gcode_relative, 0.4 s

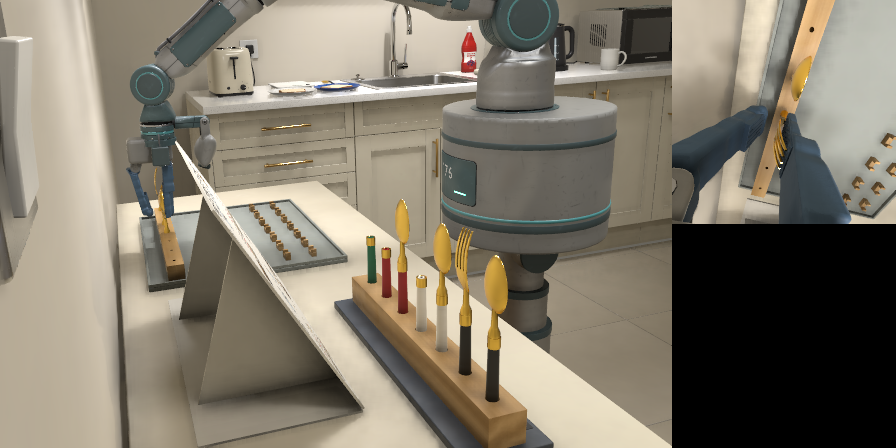R 733 -148 82, 3 1 -100, -100 0 -3, 22. Base. Camera 787 1184 444, -28 -91 -30, -95 31 -4

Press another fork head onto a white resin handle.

G91 G1 X0.3 Y0.3 Z-0.4 A-0.2 B0.1 C-0.4 S1.9
